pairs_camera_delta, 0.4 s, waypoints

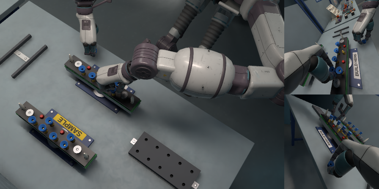R -212 -197 1251, -2 45 90, -3 89 -45, 9, tips 21 38 153, 23 80 155, 9 55 93. L -108 -20 1052, -2 47 88, 100 6 -1, 8, tips 22 -37 153, 23 -77 155, 9 -55 79. Base. Camera 1058, 2 -45 -89

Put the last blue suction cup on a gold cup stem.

R: position x=+0 y=+0 z=+0 grip=-9 thumb thumb_x=+1 thumb_y=+8 thumb_z=-3 index index_x=+2 index_y=-11 index_z=-3 middle middle_x=+0 middle_y=-1 middle_z=-4 | L: position x=+0 y=+0 z=+0 grip=-8 thumb thumb_x=+1 thumb_y=-9 thumb_z=-2 index index_x=+1 index_y=+8 index_z=-3 middle middle_x=+0 middle_y=+0 middle_z=+0 | base forward=+0 left=+0 turn_left=+0.0
